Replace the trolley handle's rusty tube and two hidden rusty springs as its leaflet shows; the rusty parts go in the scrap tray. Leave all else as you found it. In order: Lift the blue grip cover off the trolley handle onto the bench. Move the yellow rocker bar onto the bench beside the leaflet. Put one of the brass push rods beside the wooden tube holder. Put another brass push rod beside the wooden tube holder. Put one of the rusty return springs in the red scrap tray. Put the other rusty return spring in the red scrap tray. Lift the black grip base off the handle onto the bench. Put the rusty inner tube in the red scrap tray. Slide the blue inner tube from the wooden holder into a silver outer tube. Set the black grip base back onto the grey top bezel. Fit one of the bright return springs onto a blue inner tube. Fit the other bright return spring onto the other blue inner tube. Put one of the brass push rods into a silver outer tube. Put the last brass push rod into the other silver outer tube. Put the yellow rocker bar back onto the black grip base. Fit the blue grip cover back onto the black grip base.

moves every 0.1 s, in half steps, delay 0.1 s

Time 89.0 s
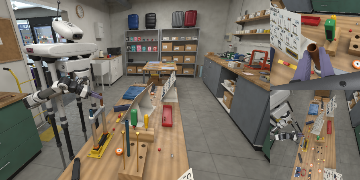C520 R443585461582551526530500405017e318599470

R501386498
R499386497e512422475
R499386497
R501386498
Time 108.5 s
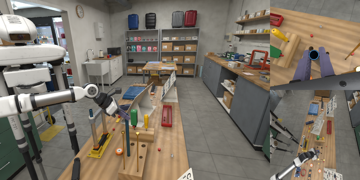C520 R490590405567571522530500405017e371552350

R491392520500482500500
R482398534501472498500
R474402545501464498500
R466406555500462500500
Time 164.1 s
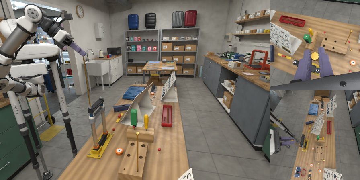C520 R441515420567571521529500404015e340539399

R491504520
R483506541
R481506542
R485504533
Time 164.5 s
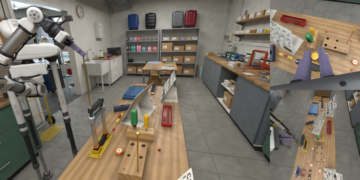C520 R439516425567571521529500404015e338540398

R492502516
hold
hold
R499502502
hold
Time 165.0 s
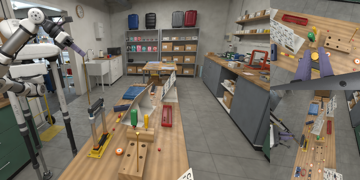C520 R437517428567571521529500404015e336539398

R500506500
R500510500
R500512500501500498500
R500510500
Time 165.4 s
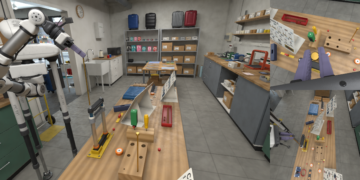C520 R437518429567571521529500404015e336540398

R500510500
R500510500
R500512500
R500512500
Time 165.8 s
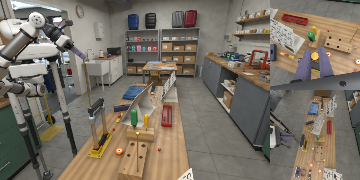C520 R437520429568570521529500404015e335542397

R500512500
R500510500
R500510500
R500510500
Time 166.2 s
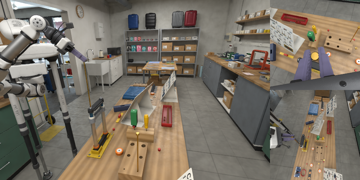C520 R437523429568570521529500404015e335544396

R500510500
R499506502
hold
hold
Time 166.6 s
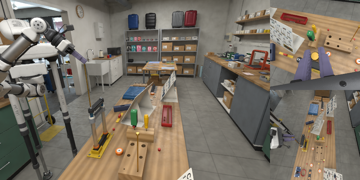C520 R437525429568571521529500404015e334545395

R500506500
R500542500
R499580497
R499600497e481566475
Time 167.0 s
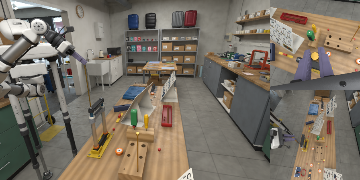C520 R437529429568570521529500404015e333547394

R498602499
R499602502
R499600502
R499600502
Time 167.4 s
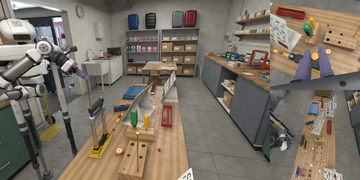C520 R437551428568570521529500404015e328561390

R498600499
R497600501
R497596501
R499580502500498500500
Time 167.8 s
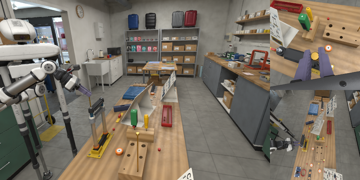C520 R437572428568570521529500404015e323574388

R499560502e491546500
R499538502
R499524502
R500512500
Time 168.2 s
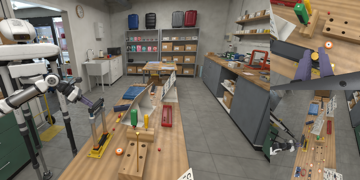C520 R437586428568570521530500404015e320583388

hold
hold
hold
R500502500500500500521
hold
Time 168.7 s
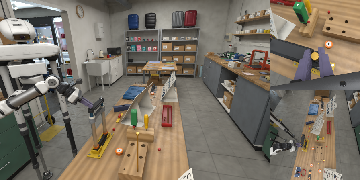C520 R437587428568570521530500404015e320584388

hold
hold
hold
R500498500
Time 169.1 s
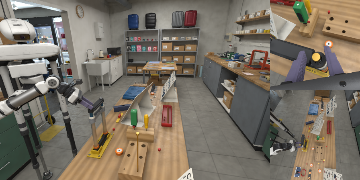C520 R437588428568570521530500405036e320584388

R504488497
R510472493500502500500
R530468479499508502500
R560478457499516502500
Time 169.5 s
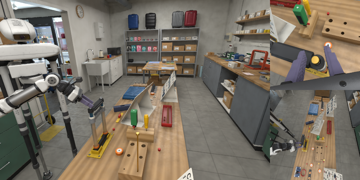C520 R439584427568570520528500404036e321582388

R581490441500520500500
R586498434500522500500
R586500434498524499500
R586502434498526499500
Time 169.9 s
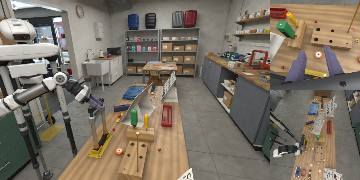C520 R456582415570571510514500401036e332576388

R586504434498528499500
R586504434498526499500
R586506434498524499500
R583508435498524499500
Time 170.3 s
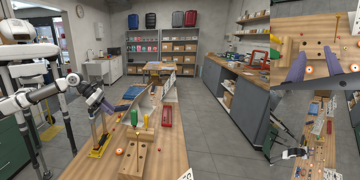C520 R474582401570571497496500400036e346571391

R585510436498520499500
R585512436498518499500
R581514441499514497500
R573516448498510499500
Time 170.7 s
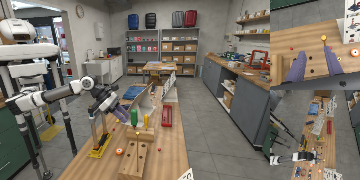C520 R492584387569571487482501402036e363569398

R557514458498506499500
R540512472
R521508483
R508504493
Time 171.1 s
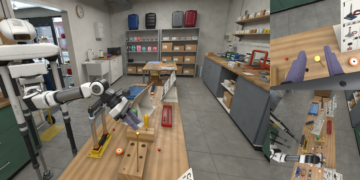C520 R503587379569571485478501402036e377569407

hold
hold
hold
R499532502
R499560502
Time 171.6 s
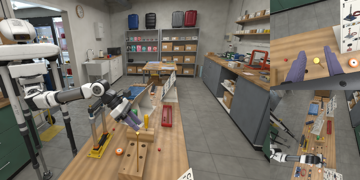C520 R504587379569571485478500402036e378569407

R500558500
R500538500
R499516502
hold
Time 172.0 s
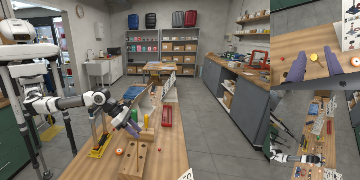C520 R504598379569571485478500402036e376574406

hold
R500502500500500500464
hold
R500500500
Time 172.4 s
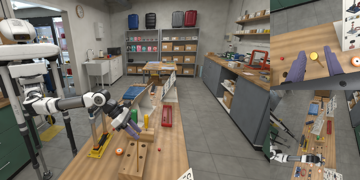C520 R504599379569571485478500402036e376575405

hold
hold
hold
R500498500
R500492500
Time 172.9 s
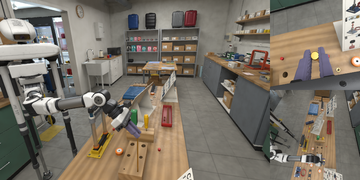C520 R504599379569571485478500402014e376575405

R500482500
R500464500
R500444500
R500418500
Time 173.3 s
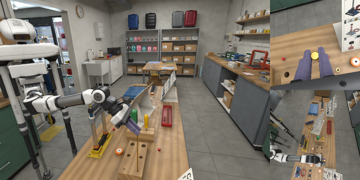C520 R504593379569571485478500402014e377573406

R496400503
R489394515
R480400528498498499500
R471408544500492500500e482464496
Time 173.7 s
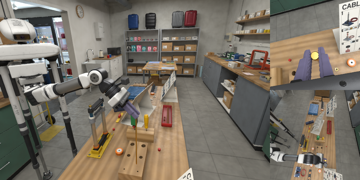C520 R502573381569571485478500402014e378562409

R462412553500486500500
R459416560500484500500
R457420564500480500500
R455424567502476501500
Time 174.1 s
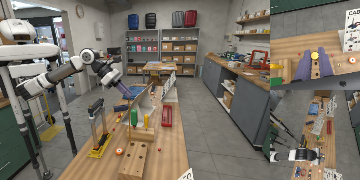C520 R494554393570571491488499401014e373555407

R454426569502474501500
R453428573500472500500
R450430574500470500500
R449434576502468501500
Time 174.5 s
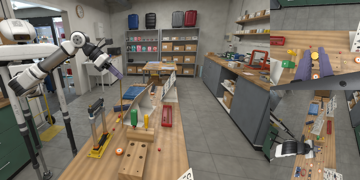C520 R483538408571571505508499400014e367548406

R448438577502468501500
R446440578502470501500
R444442582500470500500
R443446584500472500500
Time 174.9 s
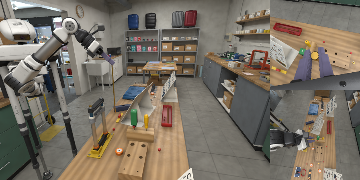C520 R472525425567571521530500405014e364543407

R442452586502474501500e496488505
R440456587503476499500e496492503
R440462587503478499500
R443474579500484500500
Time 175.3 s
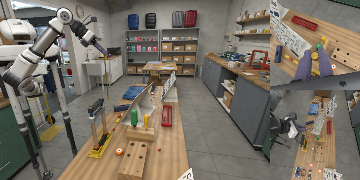C520 R459515444563571533547500412014e362540407

R453486568500488500500
R472506542
R489522515
R499518502
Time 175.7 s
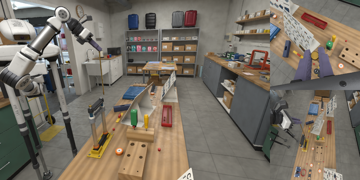C520 R450514456560571537553499415014e360538407

hold
R499500502
hold
R496500503
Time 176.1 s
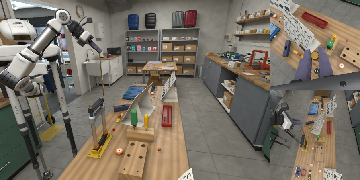C520 R450515456560571537553500415014e360540406

R484504519
R470506537
R467506538
R473504529
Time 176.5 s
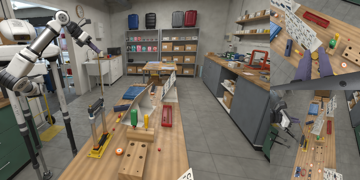C520 R446516461560571537553500415014e358540405

R486502516
R496502505
hold
hold
hold
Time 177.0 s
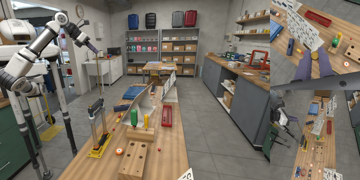C520 R443517464560571537553500415014e356540404

R497500501
R496502503
R497506501
R500510500
R500512500
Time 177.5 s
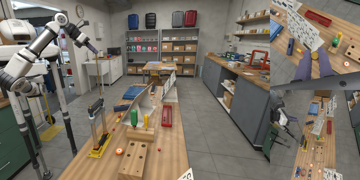C520 R443518464560571537553500415014e356540404

R500512500
R500512500
R500510500e504514495
R500510500
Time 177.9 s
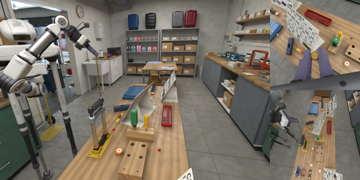C520 R443521464560571537553500415014e356542403

R499512502
R498512499
R498510499
R500510500
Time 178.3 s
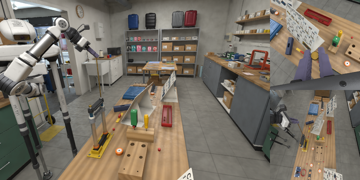C520 R443523464560571537553500415014e356544402

R502512501
R500508500500498500500
hold
hold
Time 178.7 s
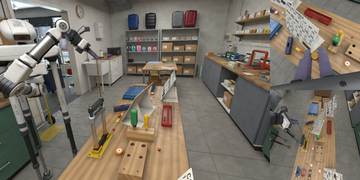C520 R443525464560571538553500415014e356546401

R500506500
R500542500502500501500
R501582498
R501600498
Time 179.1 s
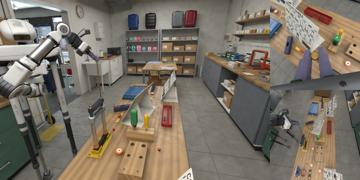C520 R443531464560571538553500415014e355548400

R500600500
R499600502
R497600501e486564482
R498600499e487568485
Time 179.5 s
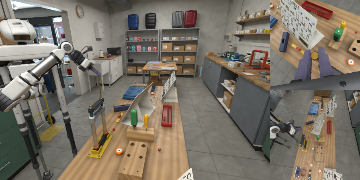C520 R443553464560571538553500415014e351561394

R500600500e484570486
R499600502
R497596501
R497580501
